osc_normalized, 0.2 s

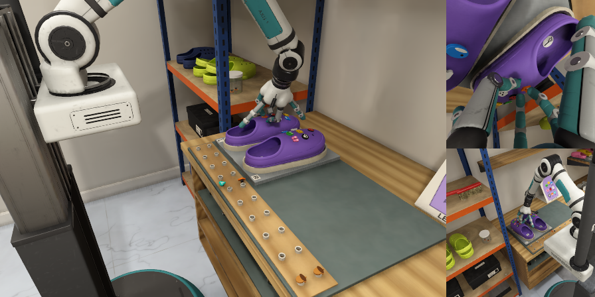R 606 59 118, 0 44 -90, 13 89 44, 22, tips 0 -16 144, 113 -37 129, 13 17 147, -13 17 147, -112 -36 129. Base. Camera 85 -766 541, 34 80 -49, 91 -41 -5

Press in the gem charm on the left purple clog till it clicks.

[-0.001, 0.001, -0.004, 0.000, 0.000, 0.000, 0.64, 0.000, -0.023, 0.006, 0.000, 0.000, 0.000, 0.000, 0.000, 0.000, 0.000, 0.000, 0.000, 0.000, 0.000, 0.000, 0.000, 0.000, 0.000]
